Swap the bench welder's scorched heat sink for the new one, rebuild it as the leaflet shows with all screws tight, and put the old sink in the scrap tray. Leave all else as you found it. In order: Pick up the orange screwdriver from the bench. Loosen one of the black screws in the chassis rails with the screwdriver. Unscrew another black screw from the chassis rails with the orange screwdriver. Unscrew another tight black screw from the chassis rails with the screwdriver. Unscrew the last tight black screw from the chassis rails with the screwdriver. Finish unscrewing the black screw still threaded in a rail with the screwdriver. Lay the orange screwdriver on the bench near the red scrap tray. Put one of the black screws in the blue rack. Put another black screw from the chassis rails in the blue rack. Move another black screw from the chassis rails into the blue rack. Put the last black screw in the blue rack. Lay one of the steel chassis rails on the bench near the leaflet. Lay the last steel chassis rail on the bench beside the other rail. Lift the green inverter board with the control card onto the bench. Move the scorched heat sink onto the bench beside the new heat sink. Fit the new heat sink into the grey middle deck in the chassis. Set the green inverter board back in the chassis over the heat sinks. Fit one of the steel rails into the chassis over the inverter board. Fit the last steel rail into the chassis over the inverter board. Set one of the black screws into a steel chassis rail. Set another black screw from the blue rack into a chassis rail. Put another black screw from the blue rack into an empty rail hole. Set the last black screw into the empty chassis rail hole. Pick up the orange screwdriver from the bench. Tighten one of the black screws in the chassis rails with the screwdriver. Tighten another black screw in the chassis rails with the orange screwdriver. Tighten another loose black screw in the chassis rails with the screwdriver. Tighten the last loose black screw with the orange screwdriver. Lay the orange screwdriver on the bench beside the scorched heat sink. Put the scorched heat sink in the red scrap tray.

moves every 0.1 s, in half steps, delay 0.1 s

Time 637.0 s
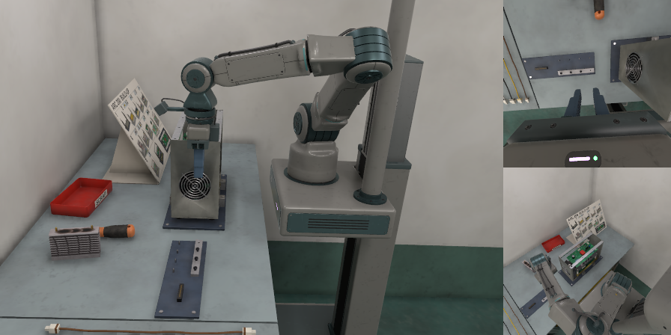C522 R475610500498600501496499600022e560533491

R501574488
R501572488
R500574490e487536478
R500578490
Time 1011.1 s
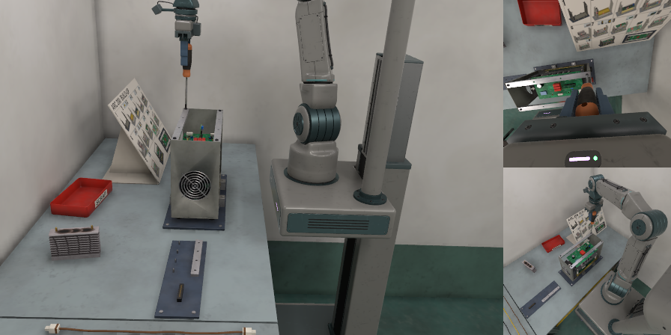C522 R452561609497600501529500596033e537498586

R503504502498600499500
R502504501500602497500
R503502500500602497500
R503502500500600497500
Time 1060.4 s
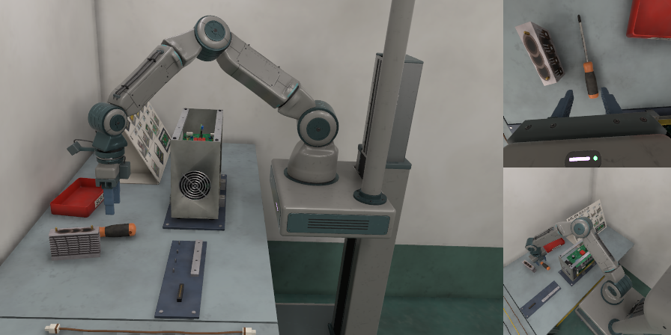C522 R420636510497600500495500600053e474536566

hold
hold
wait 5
R488496486500496500500
R478492472500494500500
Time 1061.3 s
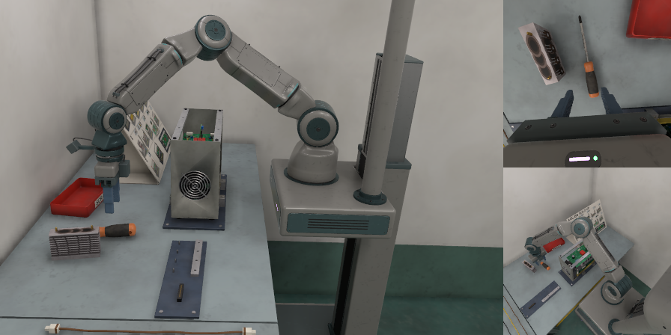C522 R418635508497600500494500600053e473536565

R476492465501492498500
R476490468500490500500
R475490467500490500500
R472492467500492500500
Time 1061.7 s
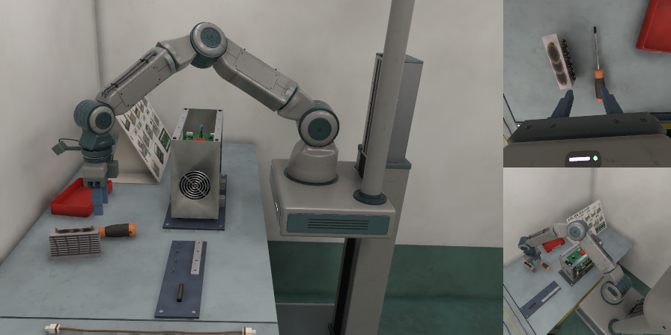C522 R413633502498600500488500599053e470541559

R475498467500492500500
R477500471499492502500
R478504472499492502500e487532478
R478506472500492500500
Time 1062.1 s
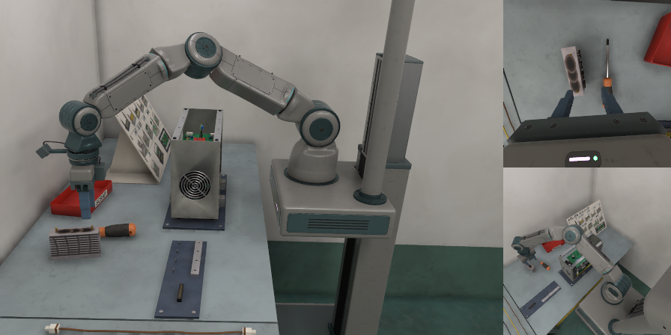C522 R408633495498600499482500598053e468548554

R477506473500494500500
R479504475502494501500
R484512481
R491520489
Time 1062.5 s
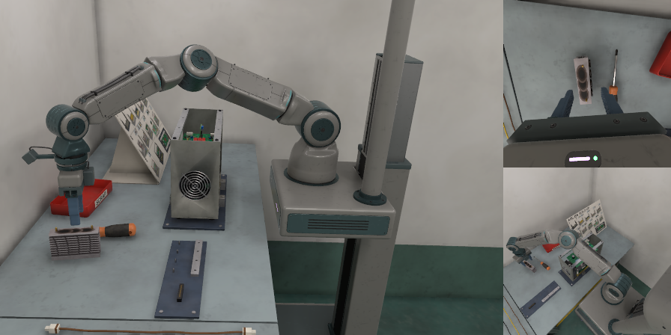C522 R404635490498600500477499597053e466555547

R494520495
R495518496
R496518495
R498518496
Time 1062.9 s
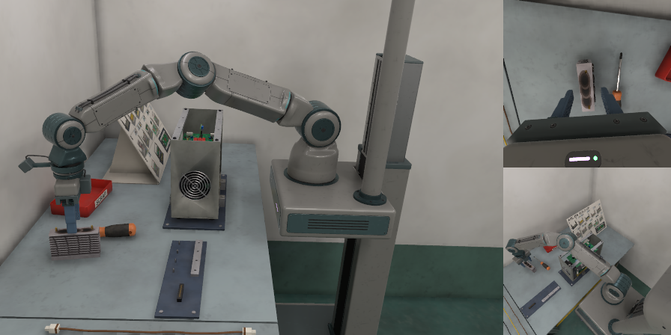C522 R402639489498600500477499597053e465558546

R500520500
R502520501
R499518502
R498516503
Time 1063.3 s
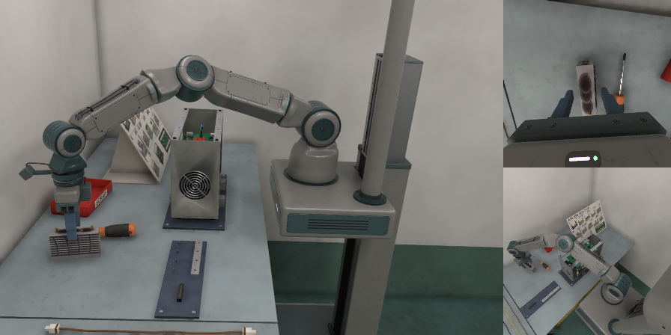C522 R402644489498600500478499597053e464560545

R499518502
R502518501
R502512501
hold
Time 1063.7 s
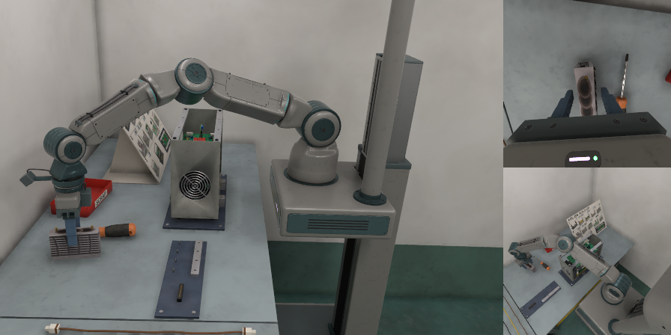C522 R402647489498600500478499597053e464561545

hold
hold
R500500500498500499492
hold
R500500500500500500492
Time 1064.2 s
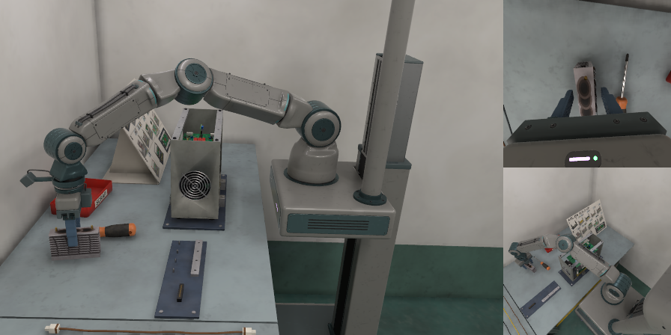C522 R402647489498600499477500597045e464561546

hold
R500498500500500500492
hold
R500500500500500500492
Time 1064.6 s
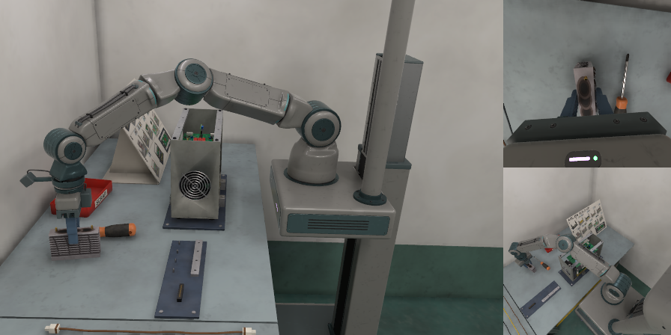C522 R402647489498600500477500597029e464561546

hold
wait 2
R500494500
R500488500
R501482498
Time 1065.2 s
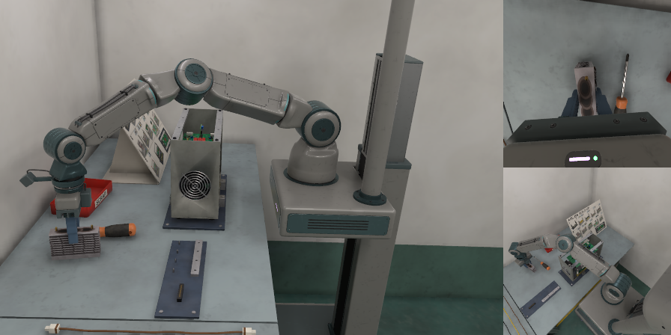C522 R402646489498600500477500597029e464561546

R500478500
R499470504500498500500
R497464510500496500500
R498462513499494502500e503482517
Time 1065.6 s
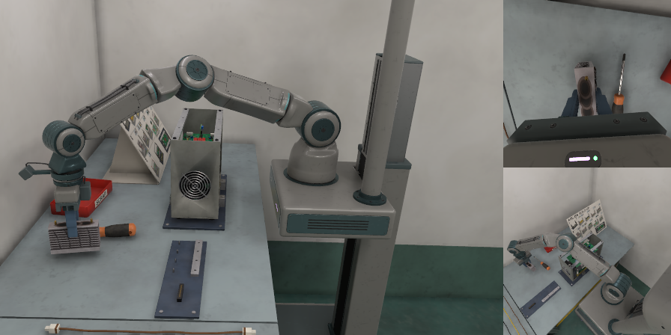C522 R402641490498600500476500597029e465558546

R499464512500494500500
R498466513500496500500
R497466515500494500500
R492480531500484500500
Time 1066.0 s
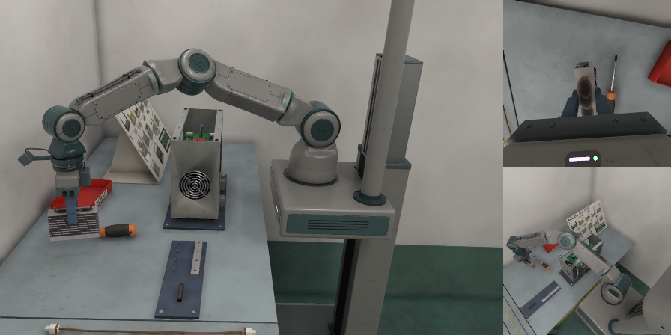C522 R402634493498600499472500596029e465555549

R485492548500474500500
R482494559500470500500
R482492559500468500500
R482494559500468500500
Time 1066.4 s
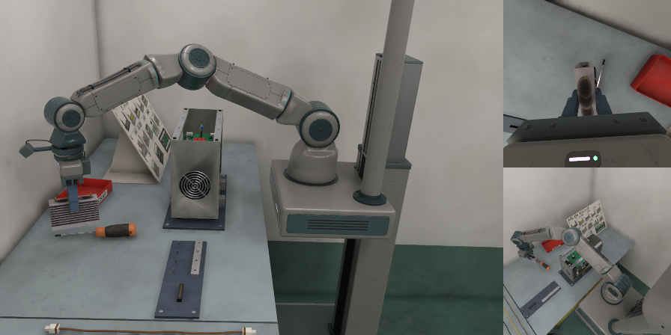C522 R398632504498600499452500588029e465553557

R482498559500468500500e494502545
R484496560500470500500
R485494558500470500500
R484494555500470500500
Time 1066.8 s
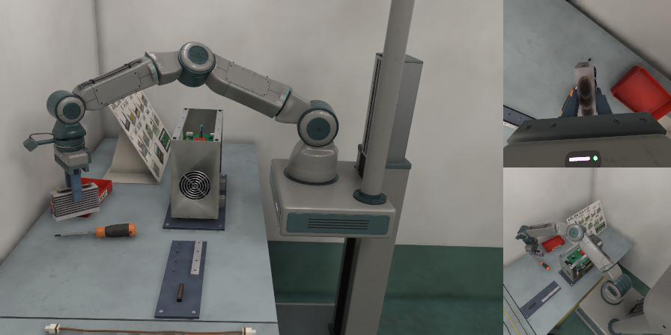C522 R394632517498600498432500574029e464553567

R483492557500468500500
R484494560500468500500
R484496563502470501500
R486500559502470501500
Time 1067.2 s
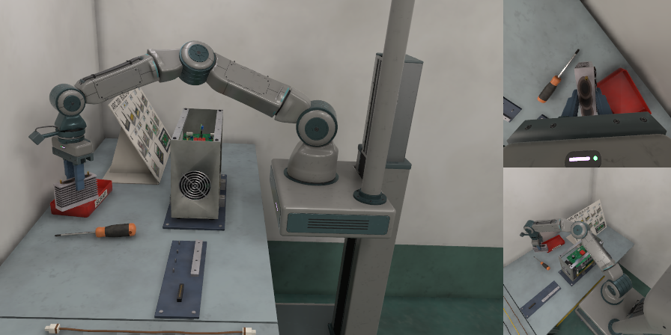C522 R390631530499600498417500556029e464554574

R486500557500470500500e500512537
R484502555500470500500
R484504555500472500500
R484502553500472500500
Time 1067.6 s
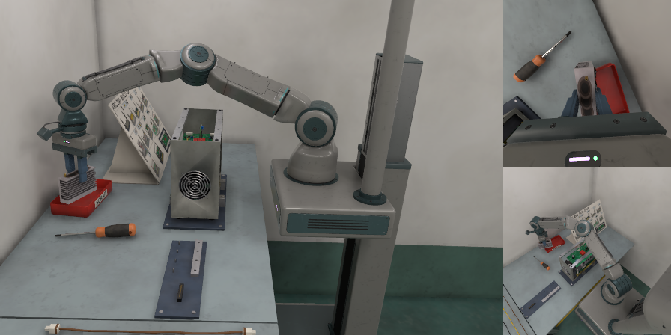C522 R387632544499600498406500533029e464556581

R485500554500470500500
R487500558500470500500
R490500555500472500500
R493504540500482500500
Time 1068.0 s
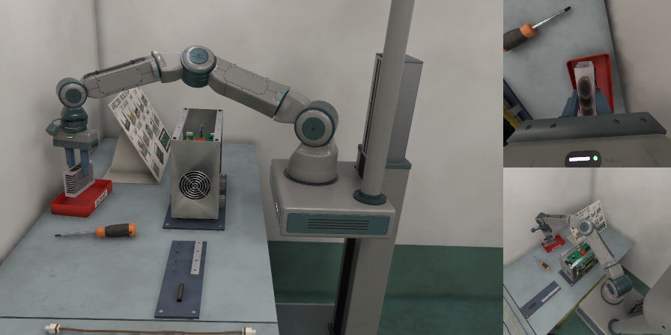C522 R384633554500600498401500514029e464559587

R496508522502492501500
R498512513502494501500
R497512510500496500500
R499508509
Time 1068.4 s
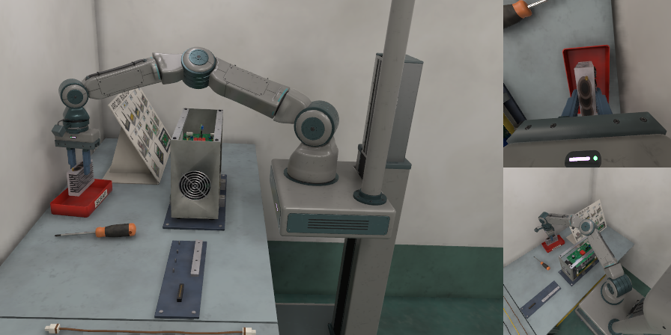C522 R383635558500600498400500508029e464560589

R500500503
hold
hold
hold
hold
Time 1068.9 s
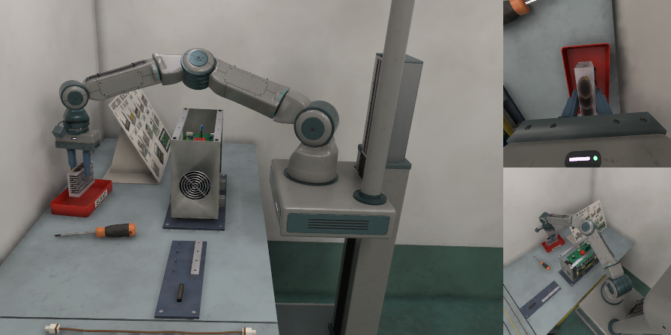C522 R383636558500600498400500508029e464560589

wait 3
R500508500
R499518502
R498522503500498500500
R499522504
R500524503
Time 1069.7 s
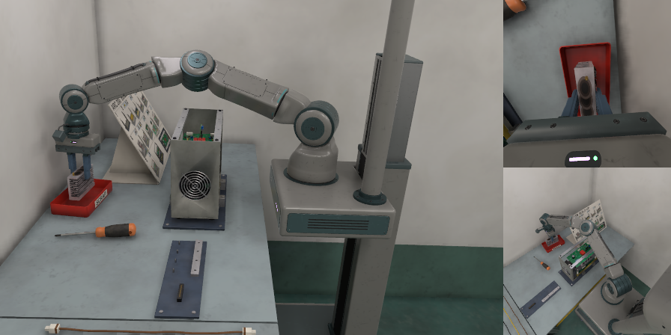C522 R383640559500600498400500508029e463563589

R500522503e495518506
R500514500
R500510500
R501508498
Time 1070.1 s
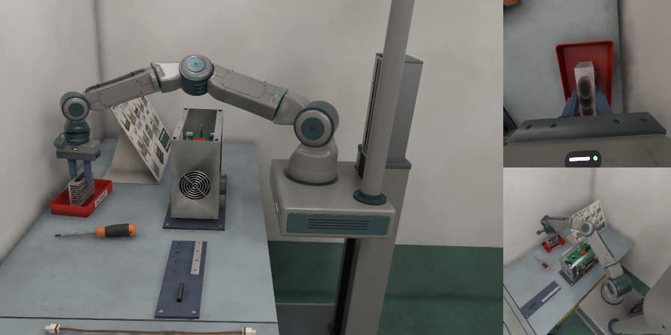C522 R383644559500600498400500508029e463566590

R501506498
R500506500
R500506500
R500504500
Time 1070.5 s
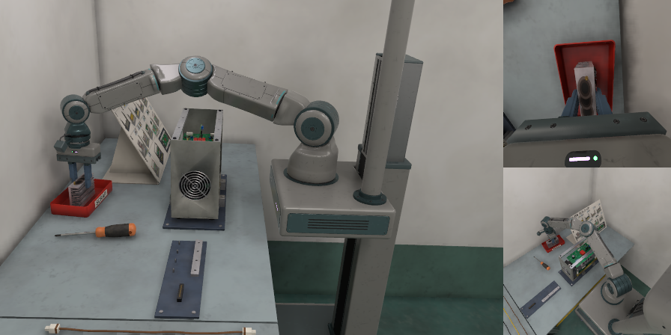C522 R383646559500600498400500508029e462567590

hold
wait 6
R500504500500500500515
R500502500
hold
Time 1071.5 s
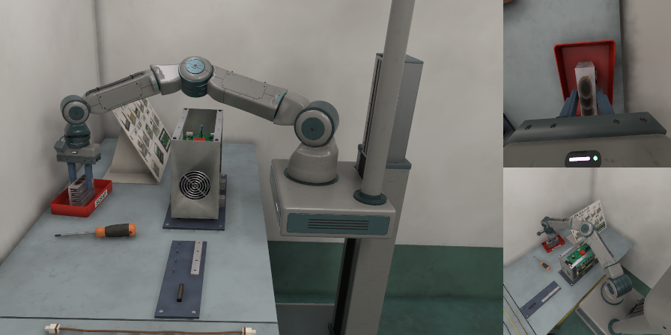C522 R383646559500600498400500508044e462567589

R502500501500500500509
hold
R500498500
R498486499
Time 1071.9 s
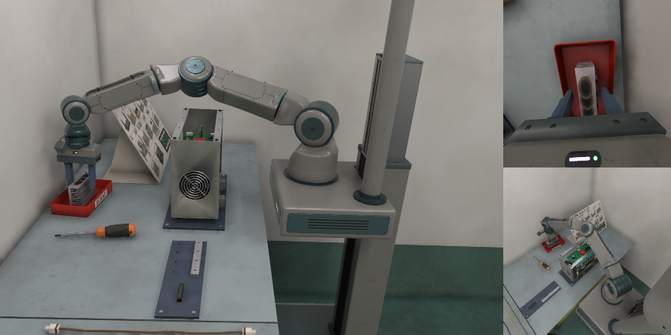C522 R383646559500600498400500508053e462566590

R498474499
R499466502
R502466501
R502464501
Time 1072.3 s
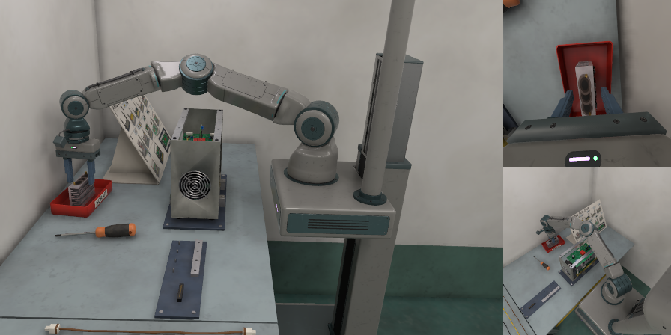C522 R383640559500600498400500508053e463563589

R503462500500502500508
R512454501500508500500
R522446504500514500508
R528440503500516500500
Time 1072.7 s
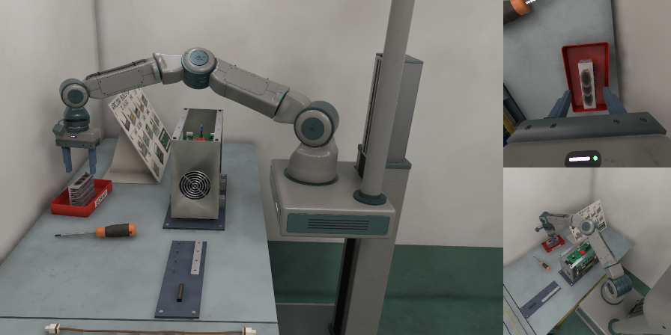C522 R385630560499600498401500513069e466556590

R529440501498516499508e524456518
R528442503498516499500
R528442506500518500506
R536436504500524500500
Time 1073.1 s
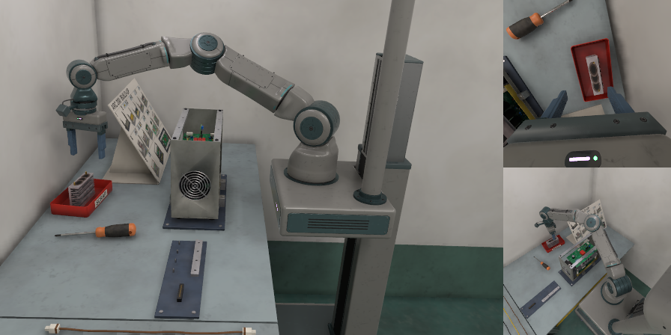C522 R390619560499600498403500524083e472546594

R547432507500528500505
R550432509500530500500
R548434505500530497506e543448512
R548434503500530497500
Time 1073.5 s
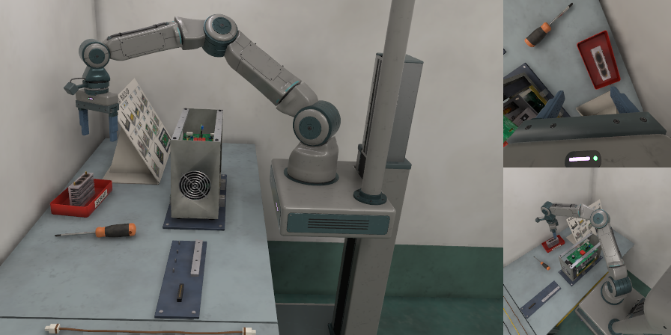C522 R400604561498600498410499544094e482533596

R548432505500530500505
R550432507500530500500
R550432507498530499506
R549432508500530497500
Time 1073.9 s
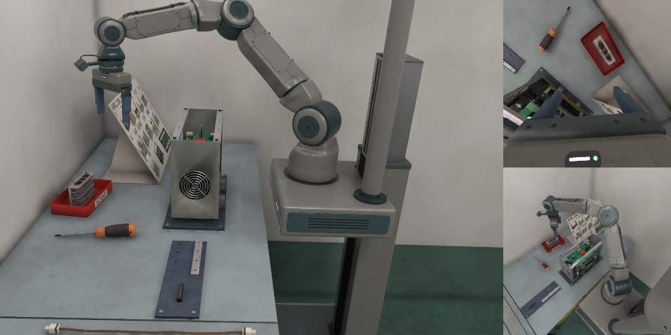C522 R411589562498600498423499563105e493521596

R550432509501530498505e554458495
R550432507500530500500
R552436506500530500500
R557448507500528500500
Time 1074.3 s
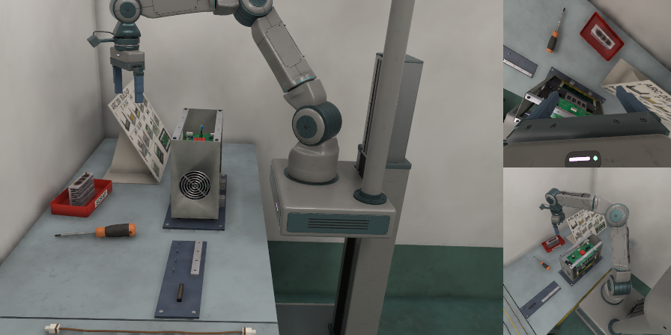C522 R422575564498600499439500579110e506511594

R562462506501526498500
R564470507500526497500
R562470506498526499500
R563468509500526500500
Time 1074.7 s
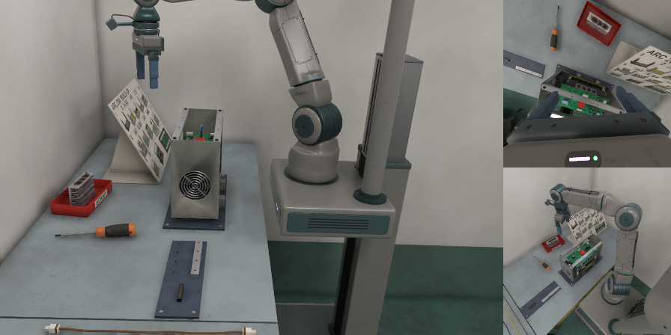C522 R435566565498600499457500590110e522502588

R565468513501526498500
R564470514501524498500
R562472513498524499500
R565470510498526499500
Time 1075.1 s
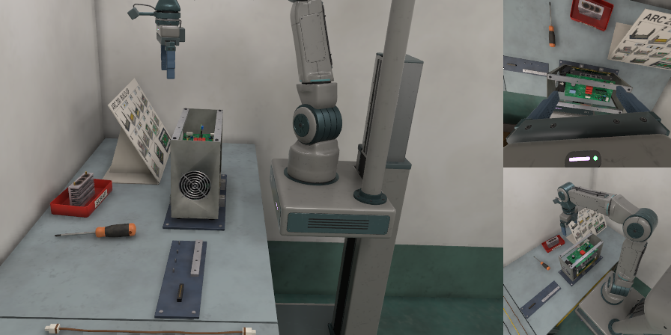C522 R449560568497600500475500597110e539496573

R566468508501524498500
R555474506501518498500e544506396
R544484505500510500500
R536490509500506500500
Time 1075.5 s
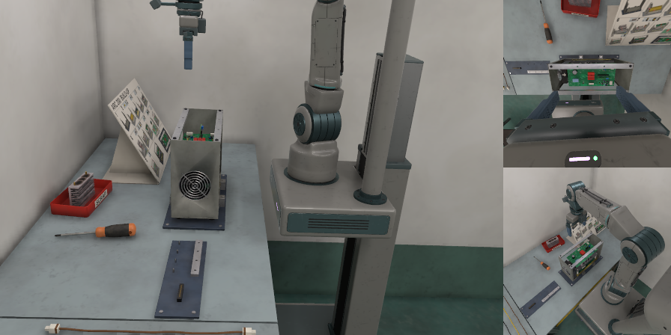C522 R463553569497600500491500600110e549496551

R537492510501506498500
R537492507501506498500
R534494505500506500500
R522496504
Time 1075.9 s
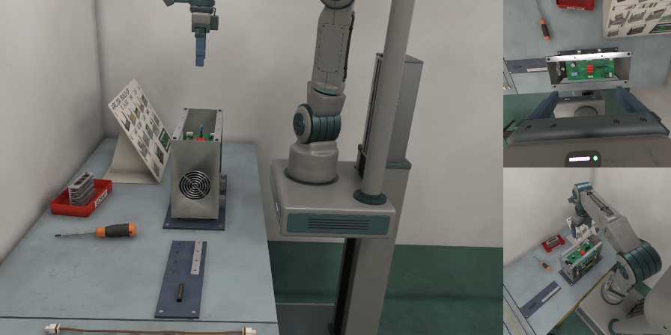C522 R470552571497600500495500600110e554498542

hold
hold
hold
hold
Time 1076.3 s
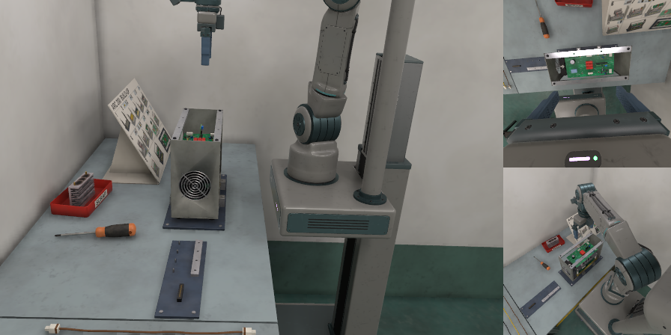C522 R472552571497600500496500600110e555498542

hold
R499500502
R498500503
hold
hold
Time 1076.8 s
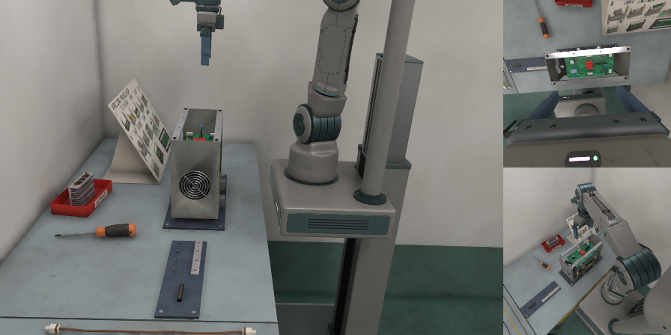C522 R472552572497600500496500600110e554498542

hold
hold
hold
hold
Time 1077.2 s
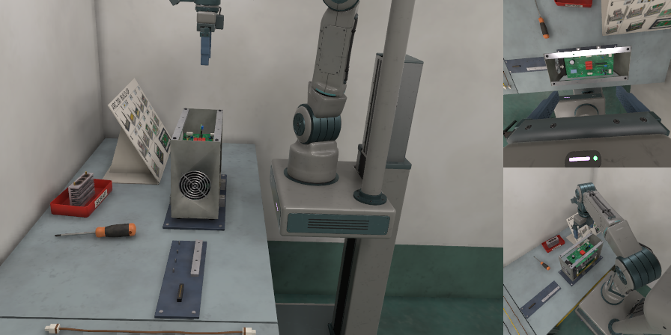C522 R471552572497600500496500600110e554498542

hold
hold
hold
hold
